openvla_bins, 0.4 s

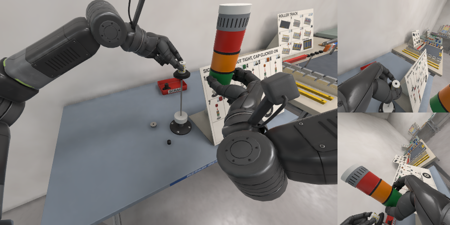R 133 -89 335, -38 -61 70, 92 -29 25, 48, tips 15 16 124, 23 79 125, 5 79 125, -10 43 56, -22 41 51. L 38 -150 422, 73 57 37, -16 67 -73, 8, tips 15 -31 124, 15 -63 125, 7 -45 63, -10 -42 56, -22 -42 51. Base. Head 13 31. Camera 464, -5 -74 -67

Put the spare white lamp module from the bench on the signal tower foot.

128 128 128 128 128 128 89 128 128 128 128 128 128 128 128 128 128 128 128 128 128 128 130 167 164 128 128 128 0 128 128 128 128 128 128 128 128 128 128 128 128 128 128 128 128 128 128 128 128
